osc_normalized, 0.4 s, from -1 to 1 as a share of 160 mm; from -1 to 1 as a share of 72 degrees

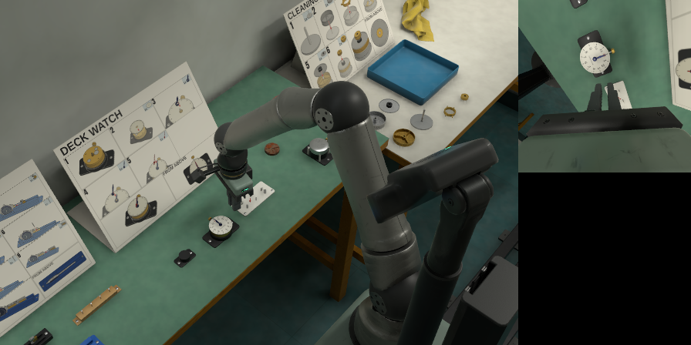R 522 -32 931, 0 0 -100, 96 -28 0, 10. Camera -234 702 2218, 45 -49 -74, -74 -67 0

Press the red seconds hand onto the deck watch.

[0.034, -0.313, -0.012, 0.000, 0.001, 0.535, 0.82]
